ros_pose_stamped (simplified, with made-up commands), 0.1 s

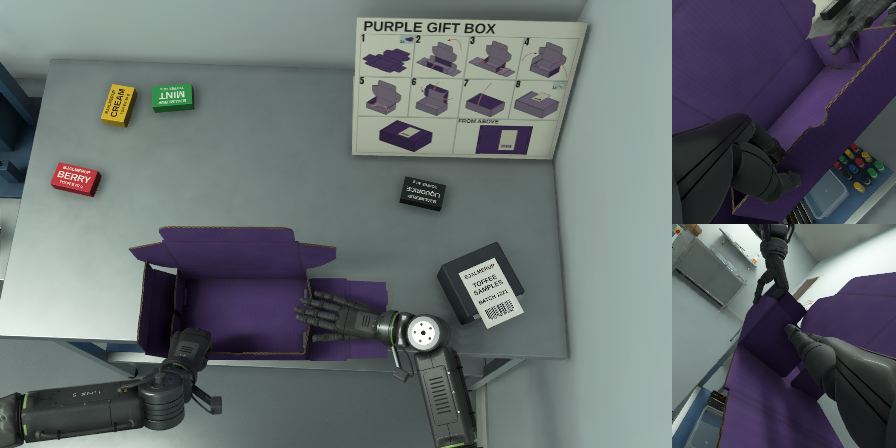R 590 -167 854, 10 51 -85, 17 84 52, 25, tips 47 87 63, 19 123 79, 4 126 90, -14 122 82, -33 103 72. L 526 59 901, 5 -1 -100, -99 13 -5, 0, tips 13 -29 104, 17 -40 105, 3 -39 104, -11 -38 103, -23 -40 92. Base. Camera 325 -182 2160, 34 1 -94, 5 -100 1
right_pose: {position: {x: 0.5896, y: -0.1666, z: 0.8543}, orientation: {x: 0.093, y: 0.958, z: 0.270, w: 0.024}}
right_gripper: {position: 0.0245}
right_thumb: {thumb_x: 0.0469, thumb_y: 0.0871, thumb_z: 0.0628}
right_index: {index_x: 0.0187, index_y: 0.1229, index_z: 0.0786}
right_middle: {middle_x: 0.0037, middle_y: 0.1255, middle_z: 0.0899}
right_ring: {ring_x: -0.0144, ring_y: 0.1218, ring_z: 0.0817}
right_little: {little_x: -0.0333, little_y: 0.1025, little_z: 0.0718}
left_pose: {position: {x: 0.5262, y: 0.0587, z: 0.9014}, orientation: {x: -0.660, y: 0.751, z: -0.023, w: 0.016}}
left_gripper: {position: 0.0000}
left_thumb: {thumb_x: 0.0130, thumb_y: -0.0288, thumb_z: 0.1038}
left_index: {index_x: 0.0170, index_y: -0.0403, index_z: 0.1048}
left_middle: {middle_x: 0.0031, middle_y: -0.0387, middle_z: 0.1036}
left_ring: {ring_x: -0.0108, ring_y: -0.0379, ring_z: 0.1026}
left_little: {little_x: -0.0231, little_y: -0.0403, little_z: 0.0920}
base: {forward: 0.0000, left: 0.0000, turn_left: 0.000}

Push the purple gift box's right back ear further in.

right_pose: {position: {x: 0.5886, y: -0.1654, z: 0.8464}, orientation: {x: 0.090, y: 0.962, z: 0.259, w: 0.023}}
right_gripper: {position: 0.0224}
right_thumb: {thumb_x: 0.0469, thumb_y: 0.0872, thumb_z: 0.0629}
right_index: {index_x: 0.0287, index_y: 0.1179, index_z: 0.0816}
right_middle: {middle_x: 0.0037, middle_y: 0.1295, middle_z: 0.0839}
right_ring: {ring_x: -0.0184, ring_y: 0.1170, ring_z: 0.0866}
right_little: {little_x: -0.0334, little_y: 0.1029, little_z: 0.0713}
left_pose: {position: {x: 0.5272, y: 0.0592, z: 0.9118}, orientation: {x: -0.659, y: 0.751, z: -0.023, w: 0.016}}
left_thumb: {thumb_x: 0.0131, thumb_y: -0.0283, thumb_z: 0.1035}
left_index: {index_x: 0.0170, index_y: -0.0423, index_z: 0.1048}
left_middle: {middle_x: 0.0036, middle_y: -0.0394, middle_z: 0.1034}
left_ring: {ring_x: -0.0108, ring_y: -0.0399, ring_z: 0.1026}
left_little: {little_x: -0.0231, little_y: -0.0423, little_z: 0.0920}
base: {forward: -0.0001, left: 0.0000, turn_left: 0.000}
